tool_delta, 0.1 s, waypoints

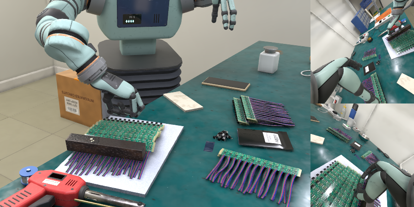R -64 316 668, 7 98 20, 95 0 -31, 8, tips 14 25 90, 15 54 92, 6 37 62. L 176 149 909, 0 100 0, -20 0 98, 81, tips 13 10 103, 18 -89 104, 3 -90 105. Camera 392, 0 39 92, 100 -1 0

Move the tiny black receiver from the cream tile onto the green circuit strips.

R551464464500500500525t498483502i498517501m500500500 L500500500500500500500
